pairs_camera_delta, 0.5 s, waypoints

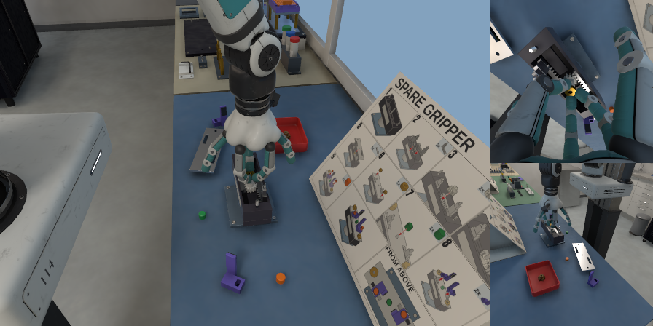R 13 18 684, 0 77 64, 15 64 -76, 13, tips 0 -14 146, 90 -29 145, 8 11 146, -10 13 146, -89 -29 145. Camera 548, 0 -77 -64

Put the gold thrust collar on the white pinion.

position x=+0 y=+3 z=+3 grip=-13 thumb thumb_x=+0 thumb_y=+6 thumb_z=-3 index index_x=+0 index_y=+0 index_z=+0 middle middle_x=-4 middle_y=-4 middle_z=-2 ring ring_x=+5 ring_y=-5 ring_z=-3 little little_x=-1 little_y=+0 little_z=+0
